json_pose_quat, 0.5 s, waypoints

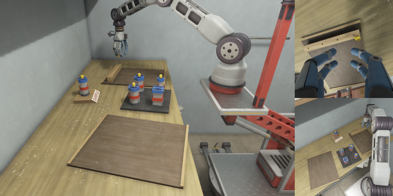R 847 -444 147, 0 1 -100, -37 -93 -1, 35, tips 18 -26 147, 18 26 147, -18 25 146, -18 -25 147. Base. Camera 672 915 531, -1 -88 -48, -100 0 1
{"arm": {"position": [0.847, -0.444, 0.147], "rotation": [0.004, -0.982, 0.189, 0.001], "gripper": 0.035, "thumb": [0.018, -0.026, 0.147], "index": [0.018, 0.026, 0.147], "middle": [-0.018, 0.025, 0.146], "ring": [-0.018, -0.025, 0.147]}, "base": [0.000, 0.000, 0.000]}

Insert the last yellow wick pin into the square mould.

{"arm": {"position": [0.859, -0.488, 0.145], "rotation": [-0.002, -0.966, 0.258, 0.001], "gripper": 0.036, "index": [0.018, 0.025, 0.147], "middle": [-0.018, 0.024, 0.147]}, "base": [0.000, -0.001, 0.000]}
